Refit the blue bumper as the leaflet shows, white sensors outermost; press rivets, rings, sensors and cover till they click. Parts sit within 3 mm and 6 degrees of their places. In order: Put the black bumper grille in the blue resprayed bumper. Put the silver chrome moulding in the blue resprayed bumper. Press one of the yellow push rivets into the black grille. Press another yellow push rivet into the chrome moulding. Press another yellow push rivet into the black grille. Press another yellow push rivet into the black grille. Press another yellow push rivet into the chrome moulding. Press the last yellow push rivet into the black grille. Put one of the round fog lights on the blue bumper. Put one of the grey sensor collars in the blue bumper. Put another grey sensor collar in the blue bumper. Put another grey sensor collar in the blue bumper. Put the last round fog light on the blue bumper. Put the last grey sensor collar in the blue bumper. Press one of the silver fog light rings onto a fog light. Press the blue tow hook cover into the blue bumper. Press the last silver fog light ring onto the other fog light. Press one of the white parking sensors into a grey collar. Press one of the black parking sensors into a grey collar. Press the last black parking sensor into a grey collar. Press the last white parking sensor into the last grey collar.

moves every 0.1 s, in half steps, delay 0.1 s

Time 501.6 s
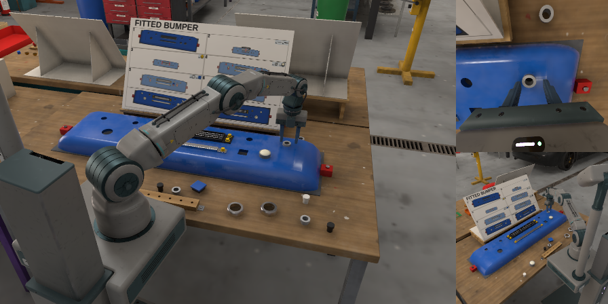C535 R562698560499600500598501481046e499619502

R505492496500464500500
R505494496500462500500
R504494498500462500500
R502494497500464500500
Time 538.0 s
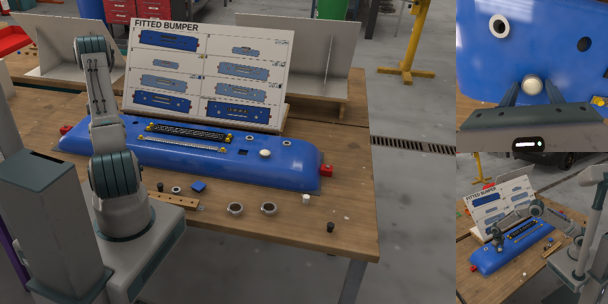C535 R378700587499600500600501500055e404594518

R530476471
R551486451
R567494434
R577500424
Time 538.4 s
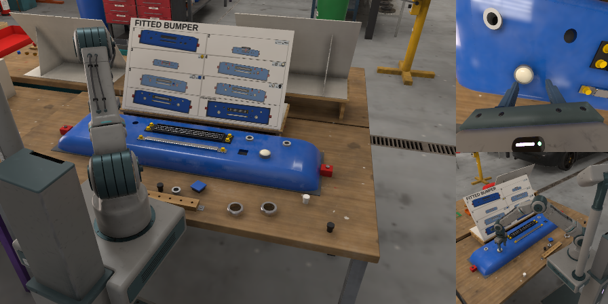C535 R383696581499600500600501500055e408586514

R581502422
R581506422
R581506422
R581508422
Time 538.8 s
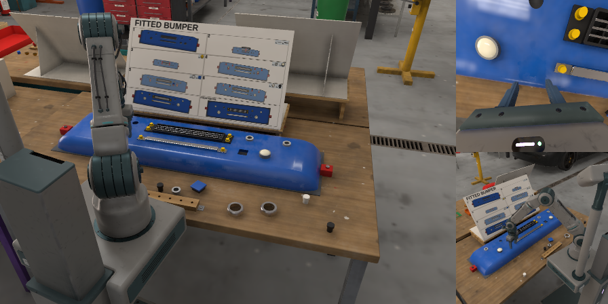C535 R400696565499600500600501501055e416574506

R581508422
R579510421
R579510421
R581512422
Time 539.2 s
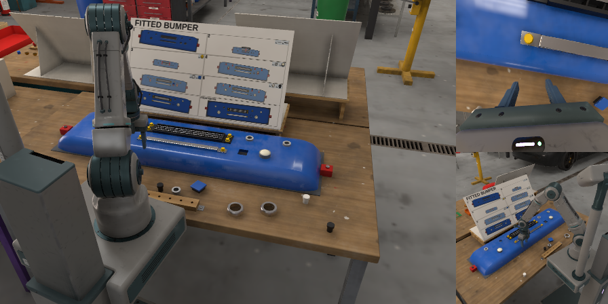C535 R416698548499600500600501501055e425567498

R581512422
R581512422
R578512422
R578514422
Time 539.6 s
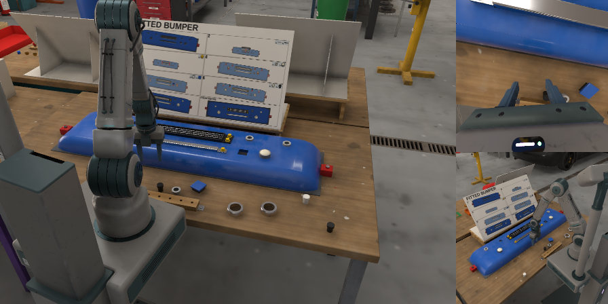C535 R433701531499600500600501501055e434563493

R575516428
R568516433
R558514443
R545514457
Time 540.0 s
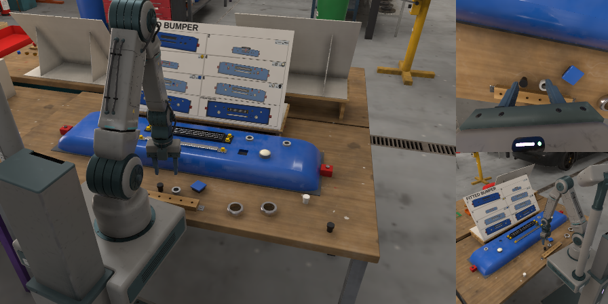C535 R449704516499600500600501501055e444562489

R530516471
R515516486
R505514496
hold
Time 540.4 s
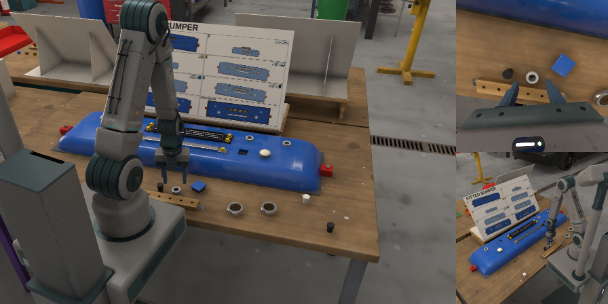C535 R456707509499600500600501501055e450563489

hold
hold
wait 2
R500508500500500500490
R500518500
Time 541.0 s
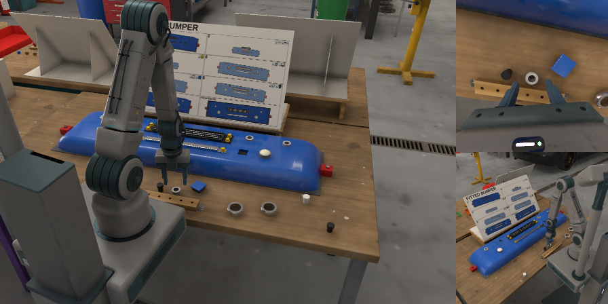C535 R456708509500600500600500501055e450564490

R499530502
R501536503
R500532500
R500522500
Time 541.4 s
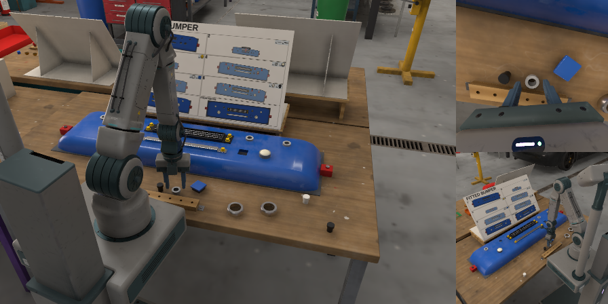C535 R455714510499600500600501501045e451568496

hold
R500502500
hold
hold
R500500500500500500460
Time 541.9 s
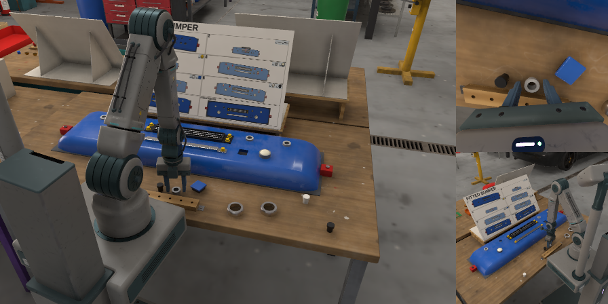C535 R455716510499600500600501501045e452571499

R500500500500500500460
R500500500500500500460
R500500500500500500490
R500500500500500500490
R500500500500500500490
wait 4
R500488500
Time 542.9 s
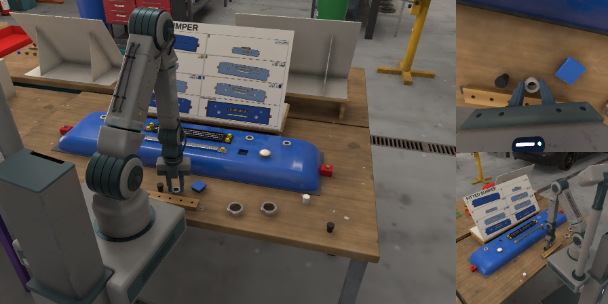C535 R455716510499600500600501501030e452571499

R498474503
R488456516
R479444534501500503500
R467442559
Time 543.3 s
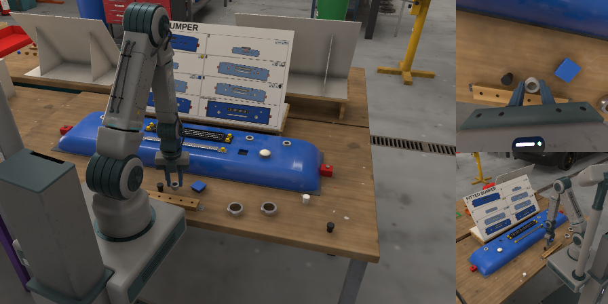C535 R454710512499600500600501501030e450567494

R458448578501500503500
R450458589
R448464592500500504500
R447470594
